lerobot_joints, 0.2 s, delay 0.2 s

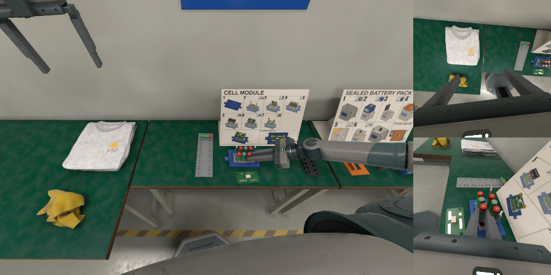R joints 33 76 -78 107 147 -18 80, 473 -314 858, 38 72 -58, 89 -46 0, 17. L joints 120 38 -102 86 112 -98 47, 637 258 1301, 0 0 -100, 0 -100 0, 128. Torso joints 816. Base. Camera 128 -17 1533, 59 -13 -79, -22 -98 0
{"right_j1.pos": 33.3, "right_j2.pos": 75.6, "right_j3.pos": -78.1, "right_j4.pos": 107.0, "right_j5.pos": 146.9, "right_j6.pos": -18.3, "right_j7.pos": 80.2, "right_grip.pos": 13, "left_j1.pos": 119.6, "left_j2.pos": 38.3, "left_j3.pos": -102.2, "left_j4.pos": 85.9, "left_j5.pos": 112.4, "left_j6.pos": -98.1, "left_j7.pos": 46.9, "left_grip.pos": 100, "t1.pos": 815.7, "forward.pos": 0.0, "left.pos": 0.0, "turn_left.pos": 0.0}

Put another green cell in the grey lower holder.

{"right_j1.pos": 33.0, "right_j2.pos": 75.6, "right_j3.pos": -78.0, "right_j4.pos": 107.0, "right_j5.pos": 147.1, "right_j6.pos": -18.4, "right_j7.pos": 79.9, "right_grip.pos": 25, "left_j1.pos": 119.6, "left_j2.pos": 38.2, "left_j3.pos": -102.2, "left_j4.pos": 85.9, "left_j5.pos": 112.4, "left_j6.pos": -98.2, "left_j7.pos": 46.9, "left_grip.pos": 100, "t1.pos": 815.6, "forward.pos": 0.1, "left.pos": -0.1, "turn_left.pos": 0.0}
